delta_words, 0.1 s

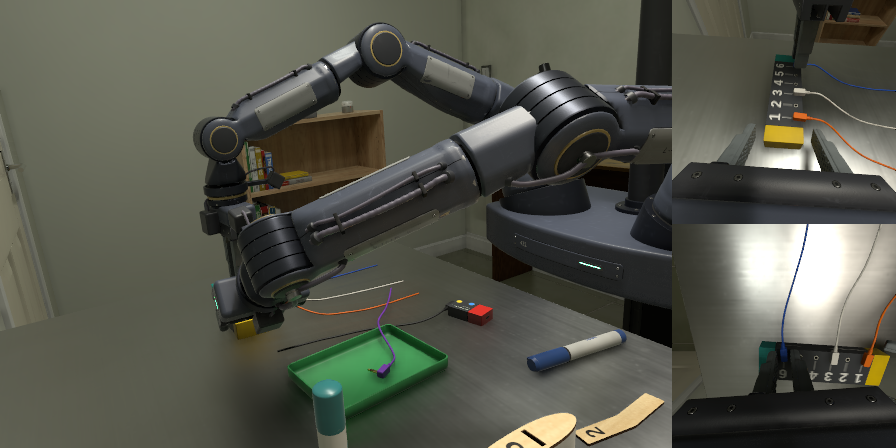R -190 282 773, 0 100 0, 56 0 -83, 16. L -148 298 636, -33 62 71, 91 0 42, 70. Camera 329, -2 27 96, 100 9 0

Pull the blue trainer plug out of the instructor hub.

R down 8 away 1 cw 1 L left 5 down 13 away 12 tipaway 0
